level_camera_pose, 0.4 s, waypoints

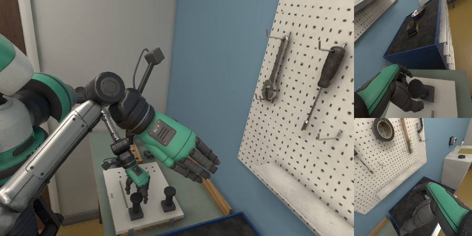R 61 277 431, 40 67 63, 77 13 -63, 96, tips 15 -12 123, 21 106 124, 4 106 125, -13 107 122, -28 104 102. L -86 744 753, -1 100 0, -87 -1 49, 49, tips 15 -3 124, 14 -91 125, 7 -43 74, -10 -40 66, -21 -39 59. Base. Camera 852, 5 44 90, 99 -11 0
R515569358540567563577513437096t500500500i500500500m500500500r500500500l500500500 L479686438499600500413499549049t500500500i500500500m500500500r500500500l500500500 B500500500

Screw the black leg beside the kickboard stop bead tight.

L478687439499600500406499465042t500495500i501504500r500500499
